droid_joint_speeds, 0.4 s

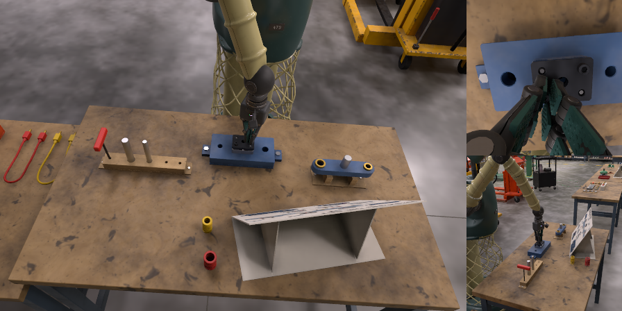R joints 142 11 16 123 137 28 77, 606 -153 948, 0 0 -100, -52 -85 0, 6. Torso joints 664. Camera 1292 -349 1744, -60 12 -79, 13 99 6

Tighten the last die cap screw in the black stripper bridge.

[0.08, -0.34, -0.23, 0.00, 0.86, -0.20, 1.34, 1.00, -0.001]
